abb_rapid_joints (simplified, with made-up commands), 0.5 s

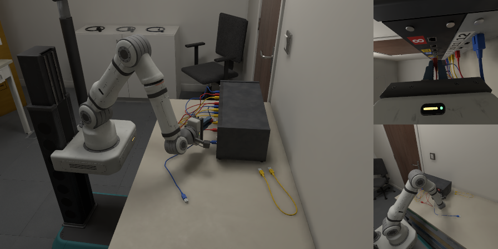R joints 23 34 126 94 88 -70, 551 29 113, 47 88 0, 0 0 -100, 10. Torso joints 370. Base. Camera 629 -1067 745, -13 85 -51, 99 15 -1
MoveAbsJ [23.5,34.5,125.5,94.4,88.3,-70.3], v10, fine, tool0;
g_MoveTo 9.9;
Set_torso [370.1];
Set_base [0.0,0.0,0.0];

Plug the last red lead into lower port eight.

MoveAbsJ [23.2,34.7,125.0,94.5,88.2,-70.0], v10, fine, tool0;
g_MoveTo 0.4;
